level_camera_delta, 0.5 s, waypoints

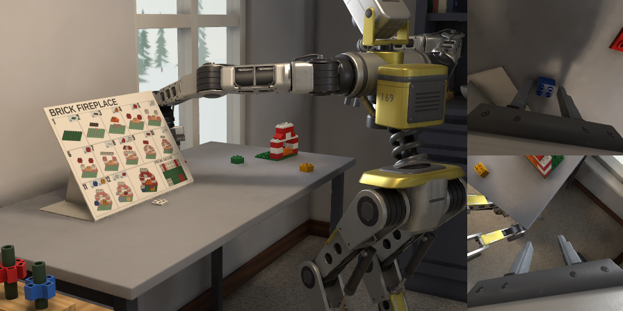R 423 296 2171, -22 97 -9, -37 0 93, 50. L -202 457 1877, 13 97 -21, 86 0 52, 50. Base. Camera 479, 0 22 98, 100 0 0

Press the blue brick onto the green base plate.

R500500500 L500500500500500500450 B500500500
